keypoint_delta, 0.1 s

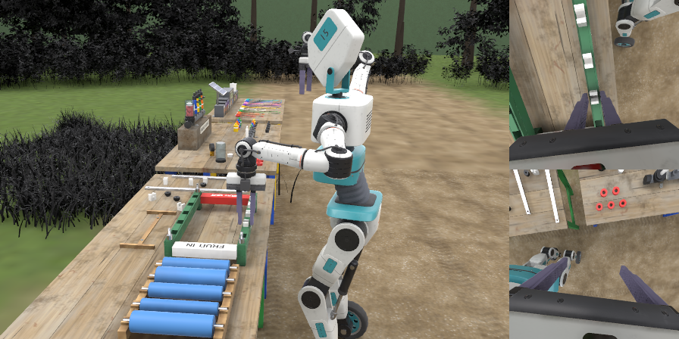R 264 294 2343, 0 100 0, 36 0 93, 128. L -21 629 1445, 0 100 0, 100 0 -9, 29. Base. Camera 721, 0 29 96, 100 -1 0

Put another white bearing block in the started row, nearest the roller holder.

L499495501500500500500500500 B500500500
